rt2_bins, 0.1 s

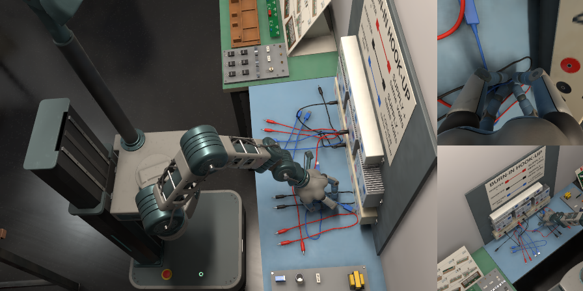R 595 -55 25, 54 -9 -84, 47 -79 39, 19, tips 0 -19 158, 19 0 157, 0 19 157, -19 0 157. Base. Camera 470 -579 1377, -15 48 -87, 99 3 -16

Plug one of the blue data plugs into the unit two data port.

0 128 128 128 128 128 128 238 128 130 128 126 128 128 128 126 128 128 128 128 128 128 128
